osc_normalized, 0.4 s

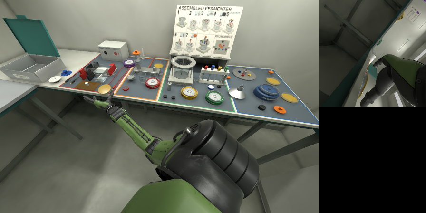R 726 -225 18, 79 -61 5, 61 79 -1, 96, tips 16 -10 123, 21 109 123, 4 153 102, -18 145 97. Base. Camera 100 -59 517, 43 -50 -75, -76 -65 0

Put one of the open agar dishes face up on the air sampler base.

[0.175, -0.145, -0.002, -0.001, -0.002, -0.030, -1.00, 0.000, 0.000, 0.000, 0.000, 0.000, 0.000, 0.000, 0.000, 0.000, 0.000, 0.000, 0.000, 0.000, 0.000, 0.000]
